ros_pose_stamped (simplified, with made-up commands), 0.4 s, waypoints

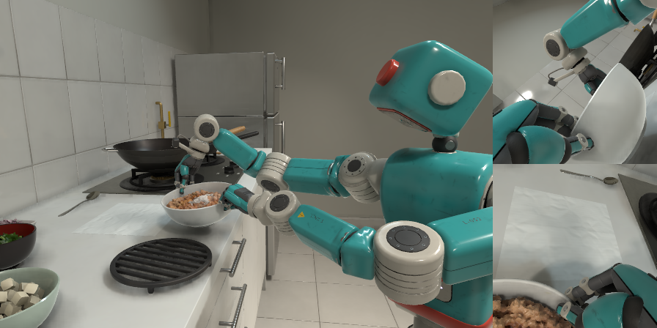R 306 -478 83, 32 37 -87, 10 -93 -36, 0, tips 11 29 81, 14 35 83, 4 36 82, -7 33 81, -18 31 72. L 286 -316 81, 16 -77 -62, -10 61 -78, 0, tips 12 -31 82, 15 -42 82, 5 -36 86, -6 -28 37, -15 -27 34. Camera 655 258 307, -58 -79 -20, -80 60 -2
right_pose: {position: {x: 0.3056, y: -0.4778, z: 0.0827}, orientation: {x: -0.967, y: -0.019, z: -0.169, w: 0.188}}
right_gripper: {position: 0.0000}
right_thumb: {thumb_x: 0.0111, thumb_y: 0.0286, thumb_z: 0.0811}
right_index: {index_x: 0.0143, index_y: 0.0352, index_z: 0.0833}
right_middle: {middle_x: 0.0037, middle_y: 0.0356, middle_z: 0.0823}
right_ring: {ring_x: -0.0070, ring_y: 0.0333, ring_z: 0.0806}
right_little: {little_x: -0.0182, little_y: 0.0309, little_z: 0.0721}
left_pose: {position: {x: 0.2863, y: -0.3159, z: 0.0808}, orientation: {x: -0.077, y: 0.896, z: -0.433, w: 0.050}}
left_gripper: {position: 0.0000}
left_thumb: {thumb_x: 0.0118, thumb_y: -0.0309, thumb_z: 0.0822}
left_index: {index_x: 0.0145, index_y: -0.0416, index_z: 0.0820}
left_middle: {middle_x: 0.0054, middle_y: -0.0359, middle_z: 0.0856}
left_ring: {ring_x: -0.0065, ring_y: -0.0284, ring_z: 0.0371}
left_little: {little_x: -0.0145, little_y: -0.0272, little_z: 0.0339}

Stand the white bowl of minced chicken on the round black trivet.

right_pose: {position: {x: 0.3537, y: -0.4464, z: 0.0937}, orientation: {x: -0.960, y: -0.067, z: -0.185, w: 0.201}}
right_thumb: {thumb_x: 0.0161, thumb_y: 0.0605, thumb_z: 0.0553}
right_index: {index_x: 0.0114, index_y: 0.0101, index_z: 0.0671}
right_middle: {middle_x: 0.0031, middle_y: 0.0234, middle_z: 0.0753}
right_ring: {ring_x: -0.0066, ring_y: 0.0259, ring_z: 0.0773}
right_little: {little_x: -0.0172, little_y: 0.0300, little_z: 0.0711}
left_pose: {position: {x: 0.3210, y: -0.2903, z: 0.0911}, orientation: {x: -0.105, y: 0.889, z: -0.436, w: 0.093}}
left_thumb: {thumb_x: 0.0159, thumb_y: -0.0639, thumb_z: 0.0562}
left_index: {index_x: 0.0143, index_y: -0.0393, index_z: 0.0815}
left_middle: {middle_x: -0.0026, middle_y: -0.0050, middle_z: 0.0556}
left_ring: {ring_x: -0.0065, ring_y: -0.0287, ring_z: 0.0371}
left_little: {little_x: -0.0143, little_y: -0.0272, little_z: 0.0339}
